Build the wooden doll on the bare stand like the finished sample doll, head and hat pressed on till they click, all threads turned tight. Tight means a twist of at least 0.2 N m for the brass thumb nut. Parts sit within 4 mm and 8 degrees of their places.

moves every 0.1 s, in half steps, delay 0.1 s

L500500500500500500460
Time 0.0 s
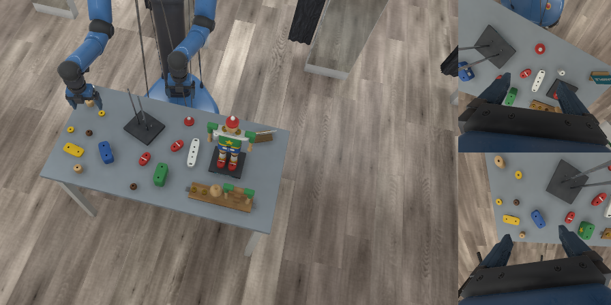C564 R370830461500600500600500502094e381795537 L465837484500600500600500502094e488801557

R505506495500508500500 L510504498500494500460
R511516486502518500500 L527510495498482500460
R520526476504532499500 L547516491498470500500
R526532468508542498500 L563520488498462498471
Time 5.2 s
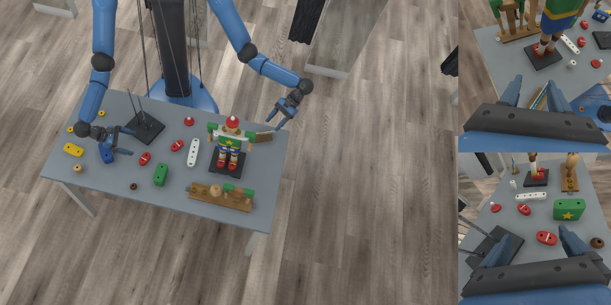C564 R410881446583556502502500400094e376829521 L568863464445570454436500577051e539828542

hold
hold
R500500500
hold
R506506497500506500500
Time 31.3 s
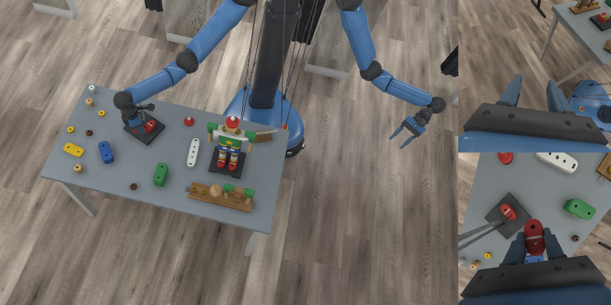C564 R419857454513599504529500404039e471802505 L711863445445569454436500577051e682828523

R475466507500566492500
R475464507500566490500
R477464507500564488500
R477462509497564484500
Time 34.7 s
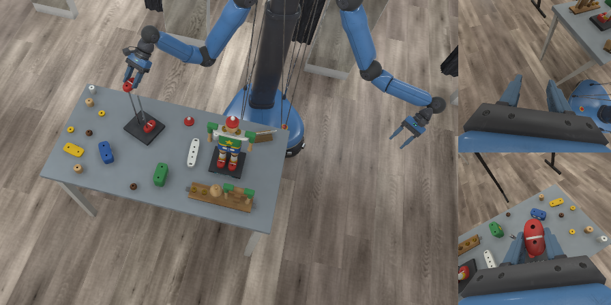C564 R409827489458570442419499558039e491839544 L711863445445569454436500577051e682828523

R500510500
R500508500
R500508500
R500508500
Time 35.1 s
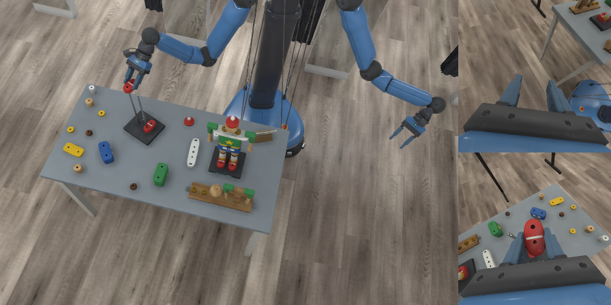C564 R409830489458570442419499558039e492839544 L711863445445569454436500577051e682828523

R500510502
R500508502
hold
hold
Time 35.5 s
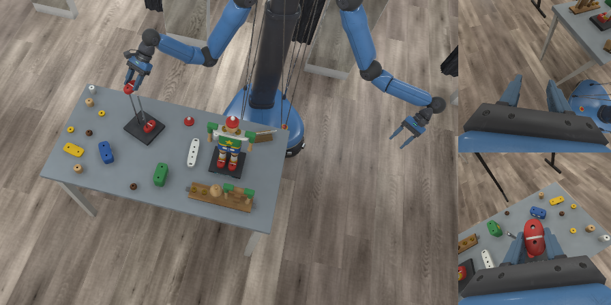C564 R409832490458570442419499558039e493840545 L711863445445569454436500577051e682828523

hold
R500516500
R500536500
R500556500
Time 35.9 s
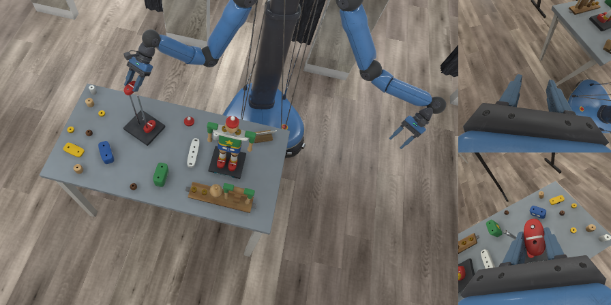C564 R409836490458570442419499558039e495841545 L711863445445569454436500577051e682828523

R500568500
R500582502
R500594502
R500602502
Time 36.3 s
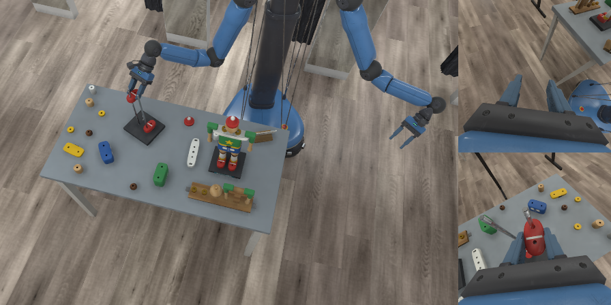C564 R409851490458570442419500558039e501843547 L711863445445569454436500577051e682828523

R500604502
R500602502
R500600502
R500596502
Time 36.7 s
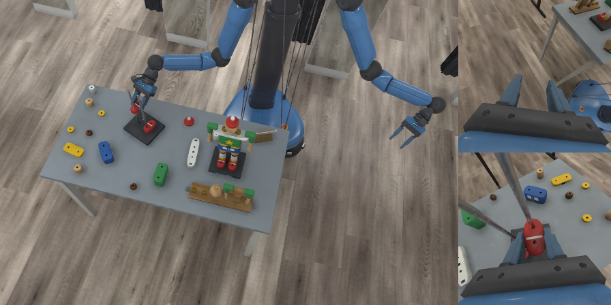C564 R410877490458570442419499558039e509846550 L711863445445569454436500577051e682828523

R500590502
R500574502
R500560502
R500544502
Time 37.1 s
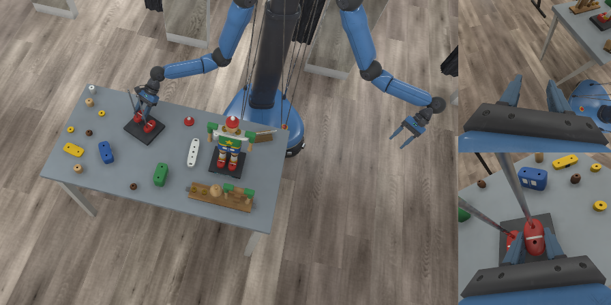C564 R410894490458570442419499558039e509846550 L711863445445569454436500577051e682828523

R500530502
R500520502
R500516502
R500512502
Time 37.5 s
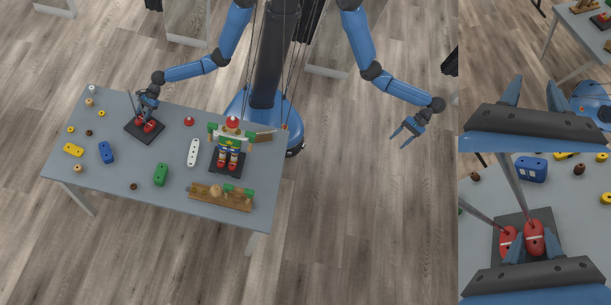C564 R410899490458570442419499558039e509846550 L711863445445569454436500577051e682828523

R500510502
hold
hold
hold
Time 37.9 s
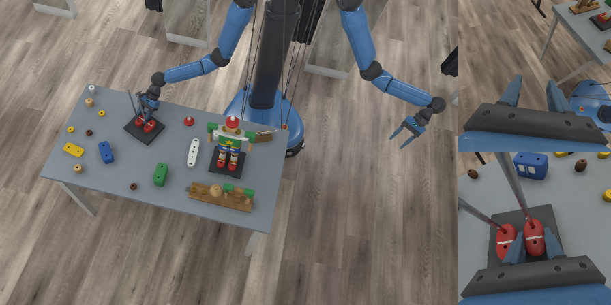C564 R410901490458570442419499558039e508846550 L711863445445570454436500577051e682828523

R500498502500500500510 L479498506498502502504
L453498511495504505500
L429500514493504507500
L414498517494504509500
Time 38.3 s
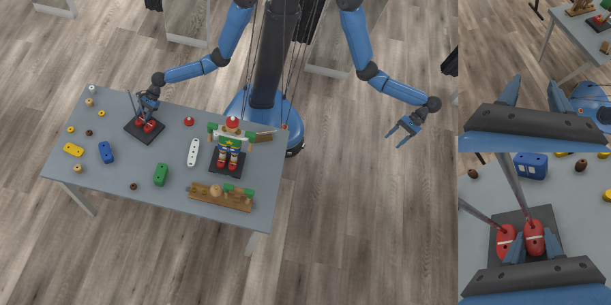C564 R410901490458570442419499558049e508846550 L702863447442566453438500578055e676833526

L396498522494506509500
L385498525494506509500
L381498526494504509500
R500498500 L383498525493502507500
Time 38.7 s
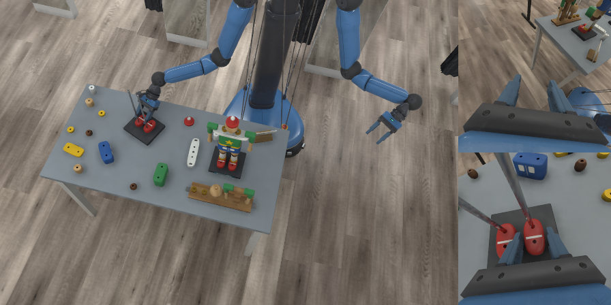C564 R410901490458570442419499558049e508846550 L678862452436560452440500580055e660843536

R506492509 L392498523495502507500
R514486520 L408496520
R522480528 L428496516499500504500
R525474534 L447498512497500505500
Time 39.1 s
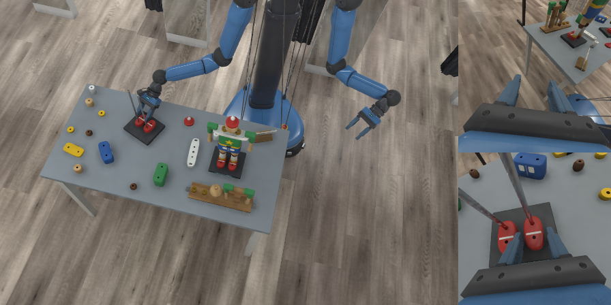C564 R412899494458570442419499558049e513847552 L657862457434557451441500580055e648847546

R525472536500498500500 L473500507
R522472530500494500507
R513470514500488500500
R502468498500482500500
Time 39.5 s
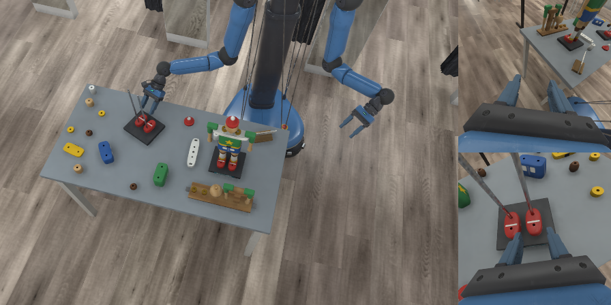C564 R417893500460570441417499556049e517848554 L654862458433556451441500580055e646848548

R496466489500480500500
R495466487500480500500 L498498500
R498478492500486500500
L500500500
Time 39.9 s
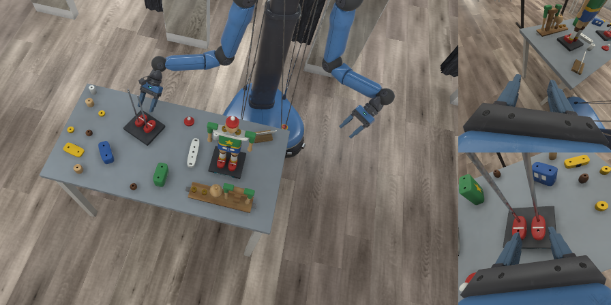C564 R416886498469570436410499543056e512847553 L654862458433556451441500581055e646848548

hold
hold
hold
B500498500
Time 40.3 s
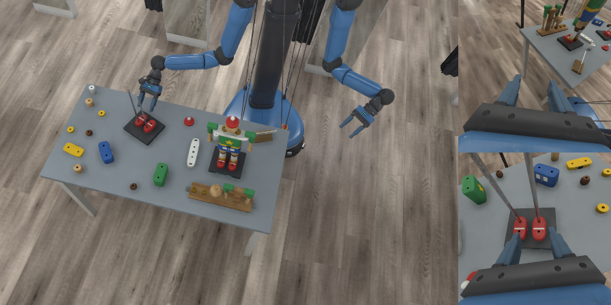C564 R416886498469570435409499543056e512847553 L654862457433556451441500581055e646848548

B499494499
B498489497
B498484496
R496502501 B498480496
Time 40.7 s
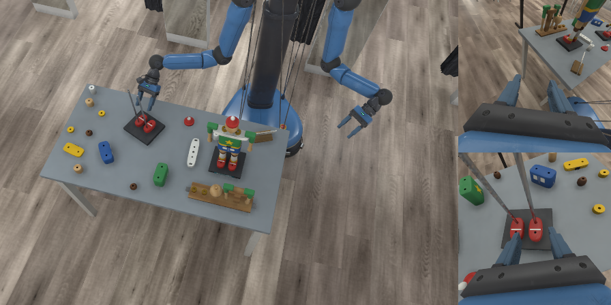C564 R412885499468570436410499543056e508847555 L649862457433555451441500581055e641848548

R496502501500500498500 B497476495
B496472493
B496468492
B495465492
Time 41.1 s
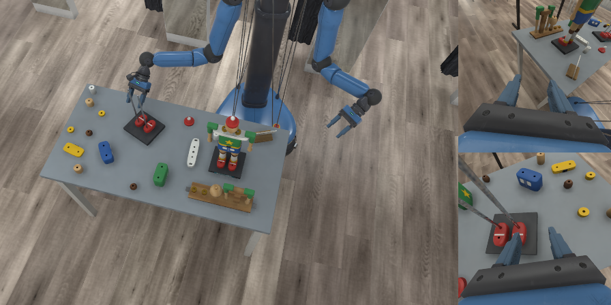C564 R398886504468570436411500545056e495847557 L634862458432556453443500582055e629848549

B495462492
B494459491
B494455489
B493453489
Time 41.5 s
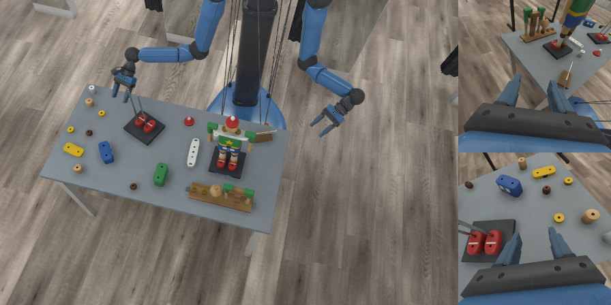C564 R378886512466570437412500548056e476847562 L613862459430556455445500584055e610848550

B493451489
B493449488
B493447487
B493445487
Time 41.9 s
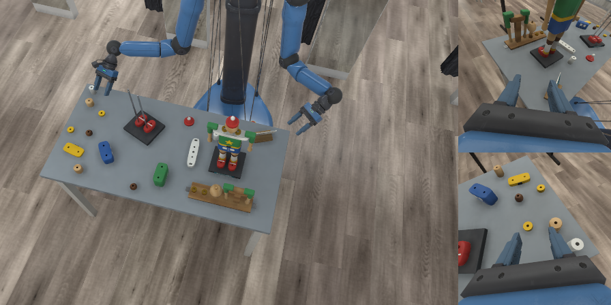C564 R353886523464570438414500551056e453847569 L585862461429556457449500586055e586848552

B492444488
B492444487
R500500500 B492444487
B492444487
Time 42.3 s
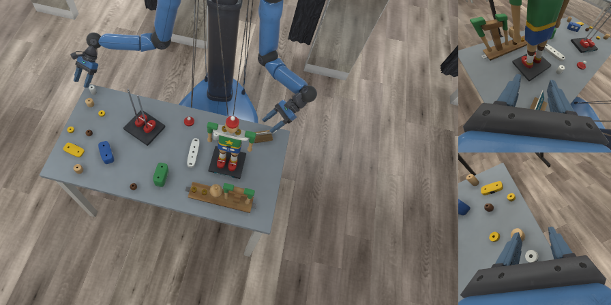C564 R329886534461570440416500554056e434847576 L559862463427556460452500587055e566848554

B492444487
B492444487
B493445488
B493447488
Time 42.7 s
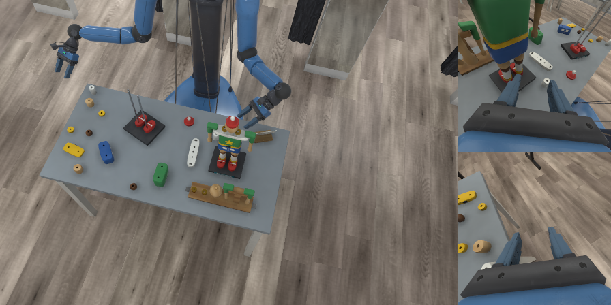C564 R299886549459570441418500557056e403847587 L526862469426556463455500589055e534848559

B493449488
B493451488
B494454489
B494457490
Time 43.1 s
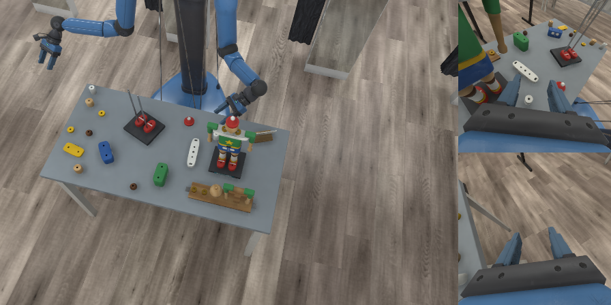C564 R276886562457570443420500560056e382847596 L501862473424556466459500591055e512848564

B494459491
B495462492
B496466492
B496470493
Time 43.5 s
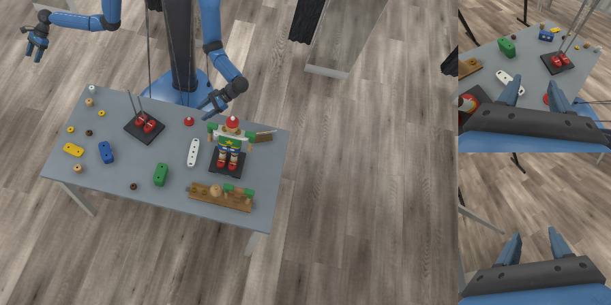C564 R259886572455570444422500562056e366847604 L481862478424556468461500592055e495848568

B496473494
B497477495
B498482495
B498486496
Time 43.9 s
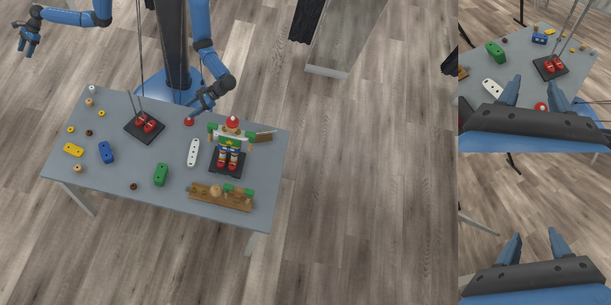C564 R249886579454570445423500564056e356847609 L469862481423556469463500593055e484848571

B498490498
B499495499
hold
hold
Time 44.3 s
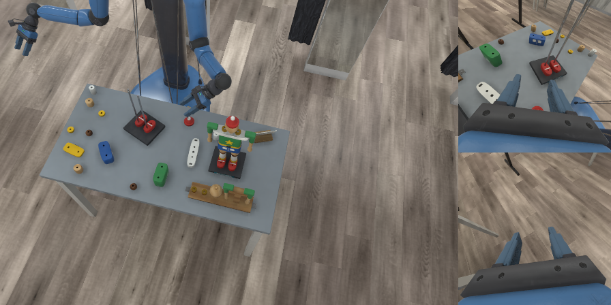C564 R246886581454570445423500564056e353847610 L466862482423556469463500593055e481848572

hold
hold
hold
L480504510
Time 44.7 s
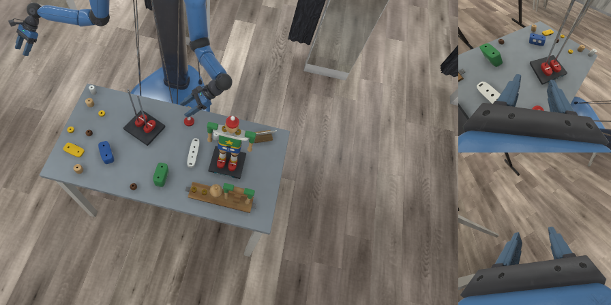C564 R246886580454570445423500564056e353847610 L466862482423556469463500593055e481848572

L460512519500502500500
L442520526500504500500
L426524531500504500500
L410530539500504500500
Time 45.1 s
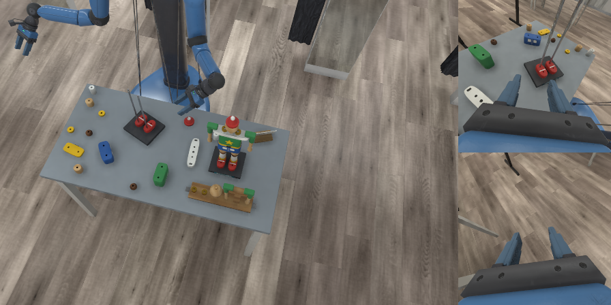C564 R246886581454570445423500564056e353847610 L454866487422556471465500594055e478849579

L399532544500504500500
L394532547500504500500
L393532545500506500500
L391534541501506502500
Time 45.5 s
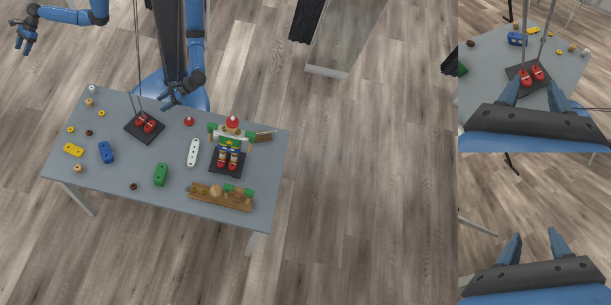C564 R246886581454570445423500564056e353847610 L430873497422556474469500595055e476848591

L389534538499506503500
L388534534498506501500
L386532531500506500500
L383530525501506502500
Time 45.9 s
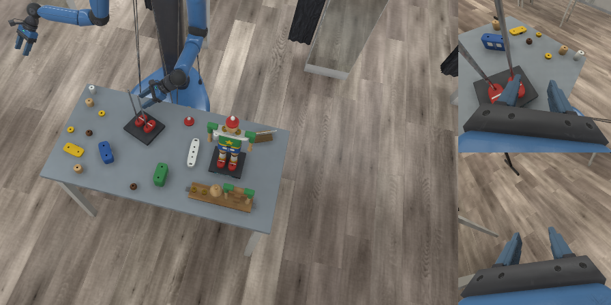C564 R246886581454570445423500564056e353847610 L406881504420556478473500596055e479848593

L383530519501506502500
L382528508501506502500
L382526499498506501500
L385524491500506500500
